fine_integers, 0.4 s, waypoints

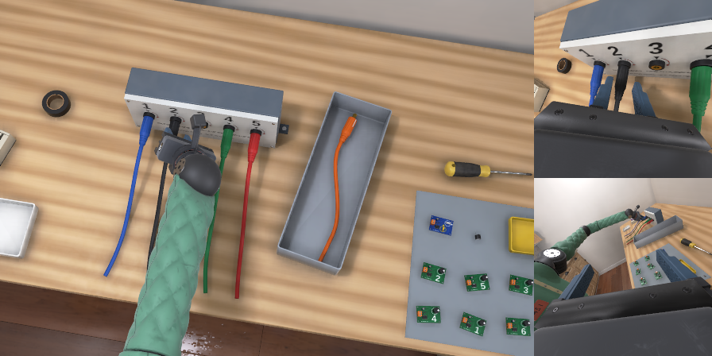R 548 -93 338, -4 99 -11, 95 0 -30, 110. L 714 946 103, 60 44 -67, 5 -86 -51, 35. Camera 251 672 1280, 33 5 -94, 22 -98 2
54847,-9282,33794,-14067,-10708,-9060,11000,71372,94596,10259,-24718,1602,-8393,3470

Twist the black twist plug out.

54828,-9287,33801,-14051,-10709,-9072,11000,74047,96789,7110,-24887,1385,-7576,3470
